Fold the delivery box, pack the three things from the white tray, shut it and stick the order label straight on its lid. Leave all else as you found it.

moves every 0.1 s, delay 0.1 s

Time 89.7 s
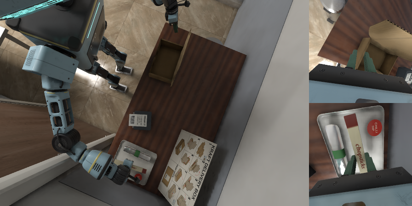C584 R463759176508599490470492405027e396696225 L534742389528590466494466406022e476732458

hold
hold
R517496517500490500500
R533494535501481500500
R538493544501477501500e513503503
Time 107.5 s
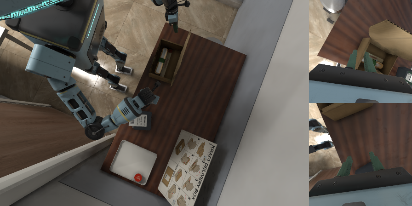C584 R496752277509599509587496452052e422709236 L534742389528590466494466406022e476732458

R514500438500530494500
R515500437500532493500
R514500437500533493500
R512500437500533493500
R507499438500532493500
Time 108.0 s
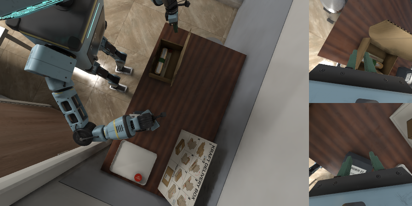C584 R503751243524597500546489412052e414706231 L534742389528590466494466406022e476732458

R499500438500531493500
R491501441500529493500
R485501443500527493500e480491492
R483502445500525494500e481491492
R482503445500525494500
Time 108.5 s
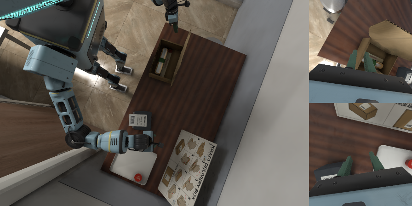C584 R500751210533593485491487401052e405702228 L534742389528590466494466406022e476732458

R481505447500525495500
R481503447500525494500
R481506449500525495500
R480506450500525495500
R479507451500525495500
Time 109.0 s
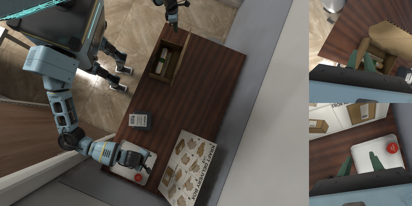C584 R489754181531590470446491416052e401702227 L534742389528590466494466406022e476732458

R478508451500525495500
R479508454500524495500
R479508458500523495500
R484506468500518496500
R491503482500511498500
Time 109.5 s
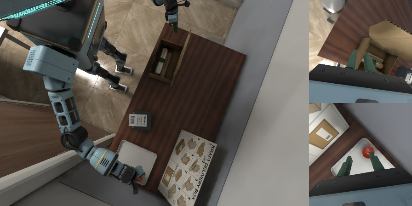C584 R477758157524588459414499448052e405703228 L534742389528590466494466406022e476732458

R497501493
R499500498
hold
hold
hold
R499513500501510500512
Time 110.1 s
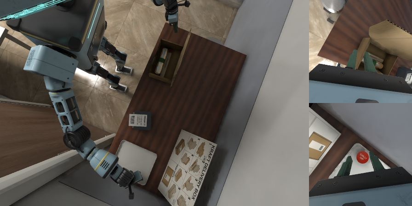C584 R476759154522588457412500453052e406703228 L534742389528590466494466406022e476732458

R498525500502518501500
R499528501501513501500
R500524500500505500500
R499522500
R500518500
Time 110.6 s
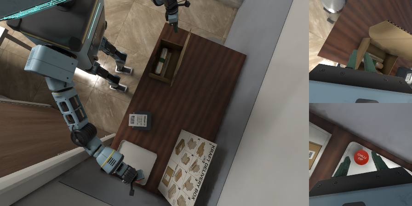C584 R475771154514588456405500470064e415708232 L534742389528590466494466406022e476732458

R500510500
hold
hold
R500500500
R500500500500500500497
hold
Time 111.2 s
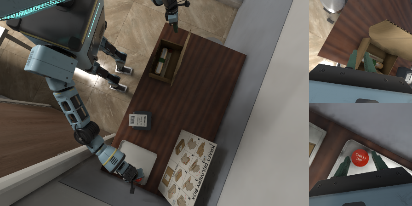C584 R475774154514588455405500470064e416708233 L534742389528590466494466406022e476732458

hold
R500500500500500500497
hold
R500500500500500500497
hold
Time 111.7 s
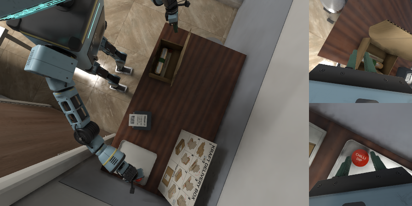C584 R475774154514588455405500470055e416708233 L534742389528590466494466406022e476732458

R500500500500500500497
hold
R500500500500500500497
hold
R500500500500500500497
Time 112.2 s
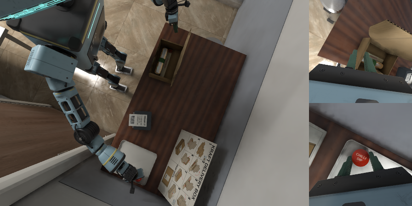C584 R475774154514588455405500470049e416708233 L534742389528590466494466406022e476732458

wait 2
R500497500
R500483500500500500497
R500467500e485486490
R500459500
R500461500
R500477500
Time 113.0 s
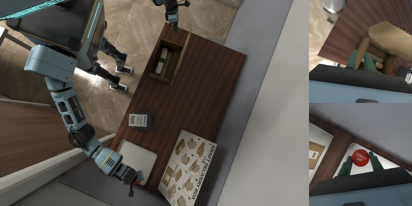C584 R475760154514588455405500470050e410702229 L534742389528590466494466406022e476732458

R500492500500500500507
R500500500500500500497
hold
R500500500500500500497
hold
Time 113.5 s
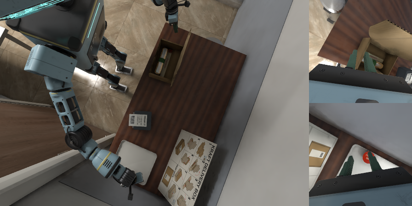C584 R475756154514588455405500470040e409702228 L534742389528590466494466406022e476732458

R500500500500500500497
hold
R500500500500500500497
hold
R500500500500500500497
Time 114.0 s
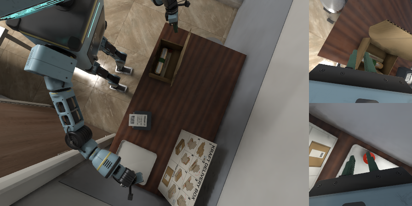C584 R475756154514588455405500470034e409702228 L534742389528590466494466406022e476732458

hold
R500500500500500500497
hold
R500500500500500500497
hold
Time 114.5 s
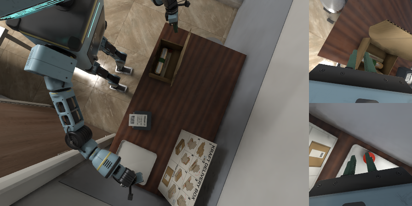C584 R475756154514588455405500470025e409702228 L534742389528590466494466406022e476732458

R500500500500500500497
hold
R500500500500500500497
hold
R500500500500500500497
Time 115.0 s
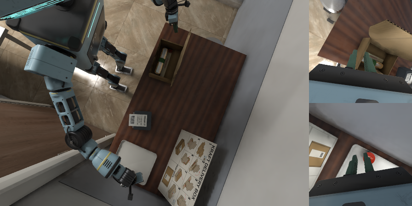C584 R475756154514588455405500470019e409702228 L534742389528590466494466406022e476732458

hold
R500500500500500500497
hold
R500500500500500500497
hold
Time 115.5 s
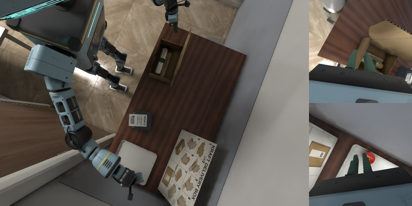C584 R475756154514588455405500470010e409702228 L534742389528590466494466406022e476732458

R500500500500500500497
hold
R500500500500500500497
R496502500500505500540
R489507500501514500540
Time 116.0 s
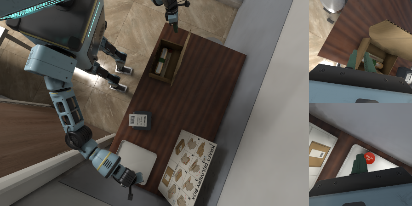C584 R475756154514588455404500471000e409702228 L534742389528590466494466406022e476732458

R485511500501518500540
R486512500501518500540
R488514500501514501531
R493515500500508500500
R497517501500504500500
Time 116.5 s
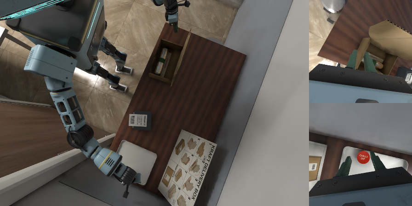C584 R468763154501589455400500498066e411704230 L534742389528590466494466406022e476732458

R499518500
R500520500
R500521500
R500517500
R500509500
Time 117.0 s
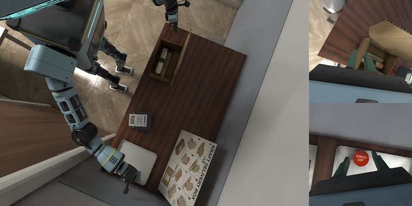C584 R468773154500589455400500500066e415708233 L534742389528590466494466406022e476732458

R500503500
hold
hold
hold
R500500500500500500496
hold
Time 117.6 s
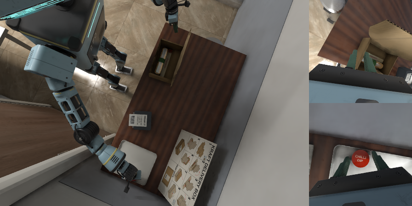C584 R468775154500589455400500500065e416708233 L534742389528590466494466406022e476732458

R500500500500500500496
R500500500500500500496
hold
R500500500500500500496
hold
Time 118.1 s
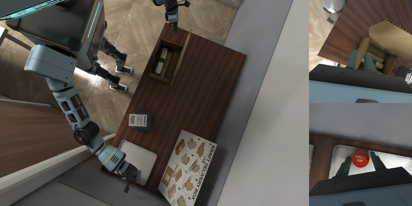C584 R468775154500589455400500500054e416708233 L534742389528590466494466406022e476732458

R500500500500500500496
hold
R500500500500500500496
hold
R500500500500500500496
R500494500
R500483500
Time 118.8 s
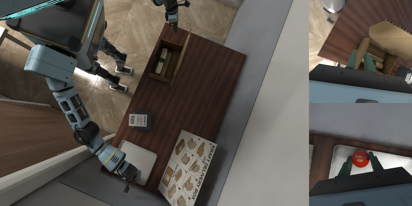C584 R468774154500589455400500500049e415708233 L534742389528590466494466406022e476732458

R500474500
R499472500
R500473500
R500472500
R500478500
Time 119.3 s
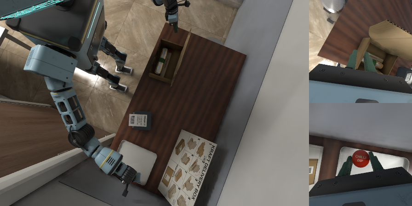C584 R468761154500589454400500500049e409703229 L534742389528590466494466406022e476732458

R500490500
hold
hold
hold
R514498520500494500500 L500498500493497503528
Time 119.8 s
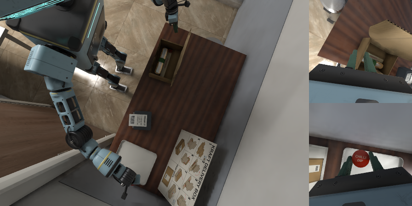C584 R468757154500589455400500500049e409702229 L534742389528590466494466406022e476732458

R527495541500488500500e488501498 L500495500487494505500
R530494550500486501500e489501498 L500493500485492507500
R528494551501486501500 L500491500485492509500
R527497553502485500500 L499491499486491511500
R526495553501485500500 L500487498487490512500
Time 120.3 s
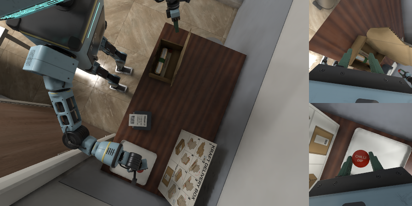C584 R483754179511589456403499476049e404704228 L534738389521582447513444418050e472736457

R524495554501486500500 L500487499488490513500
R523496555501486501500 L500486499490490514500
R522496556501485501500 L501483499491488517500e509495496
R522497556501485500500 L503480498490486520500e514488502
R520497555501486500500 L506476498490485524500e518482506
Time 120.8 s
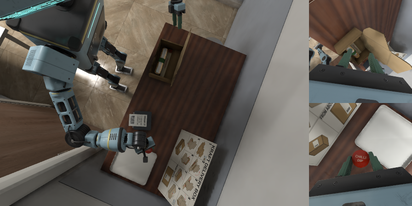C584 R495752209521590461413499450049e407708230 L535729388511575435548438437050e475734455

R518498554501486501500 L507474497490485528500e521478506
R514497555501485501500 L509473496490485530500e521478502
R511498557501484500500 L510474495490486530500e519483495
R508497560501482500500 L511475494490489528500e518484495
R504498563501480501500e510506506 L512479494491492525500e516485494
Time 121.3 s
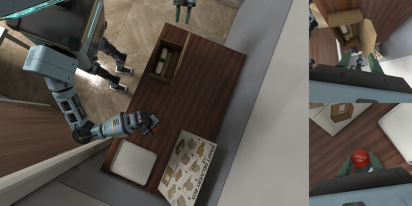C584 R502750240530590470431499427049e413713234 L540715385491562422587467463050e486724455

R502497566501480501500e512506508 L512484493492495520500
R501497566501481500500 L511488490493498515500
R501499566502482500500 L511492486494499513500
R502499565501484501500 L511494483495500512500
R506499565501488501500 L511495480496501510500
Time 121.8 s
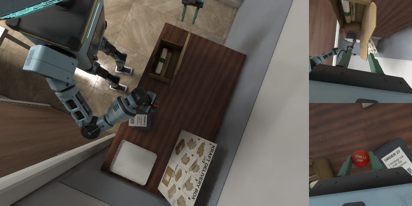C584 R503749275538591483460500408049e422718241 L546709379477547415595492470050e493718446

R510499564501491500500 L511497479497501508500
R516500563500495500500e540511535 L508498483498501506500
R522499560500498500500e543507540 L505499489
R526499558e541504545 L503500496500500501500
R529499557e538500547
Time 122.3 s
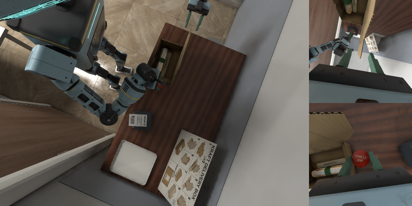C584 R513749309538591487469500405049e443723262 L550708372471542414595500468050e497715439

R529501551
R528503544
R526508534
R522516525
R513531515
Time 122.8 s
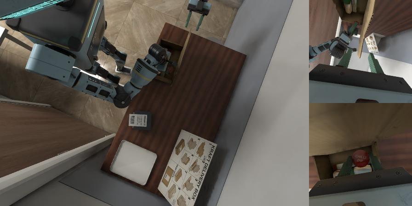C584 R528753331538591487468500405049e456722283 L550708372471542414595500468050e497715439

R505542506
R500544501
R499538499e492510501
R499528499
R499519499 L500500500
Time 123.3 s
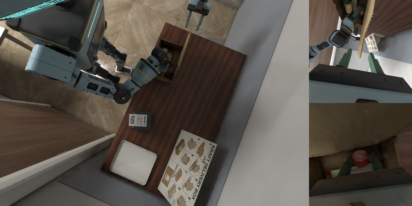C584 R529773332539591487469500405049e452728286 L550708372471542414595500468050e497715439

R500510499
hold
hold
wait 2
R500500500500500500513 L499502496
R499498500 L497504492
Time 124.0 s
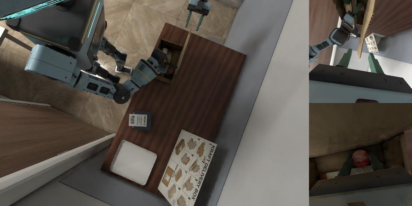C584 R529775332539591487469500405053e452728286 L550708371471542414595500468050e497715439

R498489499 L496505490
R498478498 L497505490
R496465497 L497504491
R492458496 L497504491
R486467495 L497504491
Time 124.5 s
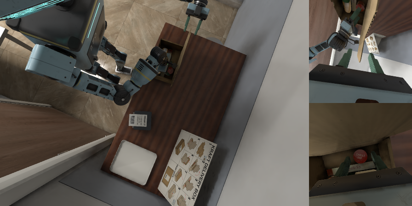C584 R527761331539591487469500405062e453726283 L548711366471542414595500468050e496717437

R480482493500500501500e496498486 L497505490
R467493491500500503500e488504481 L497505492
R459498490501500503500e483509480 L498503494
R470501494501501503500 L499502497
hold
